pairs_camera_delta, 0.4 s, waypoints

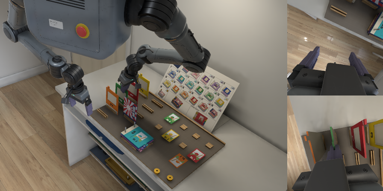R -106 -32 1558, -29 60 74, 73 -36 58, 3. L -291 58 1359, 1 70 71, 83 40 -40, 94. Base. Camera 1053, 8 -79 -60

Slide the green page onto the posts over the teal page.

R: position x=+14 y=-114 z=-91 rotation rx=-0.2 ry=+0.2 rz=+1.4 grip=-3 | L: position x=+0 y=+0 z=+0 | base forward=+0 left=+0 turn_left=+0.0
